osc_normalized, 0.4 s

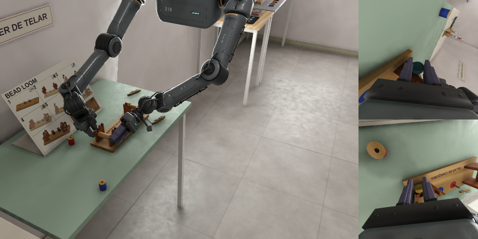R 518 -242 60, -38 -1 -93, -93 -1 38, 24. L 515 -123 57, 83 -31 -47, 50 1 87, 29. Base. Camera 1432 608 952, -75 -34 -57, -43 90 1

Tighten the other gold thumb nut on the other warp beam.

[-0.001, 0.002, -0.006, 0.004, -0.125, 0.002, 0.23, -0.001, -0.001, -0.005, 0.007, 0.104, -0.008, 0.12, 0.000, 0.000, 0.000]
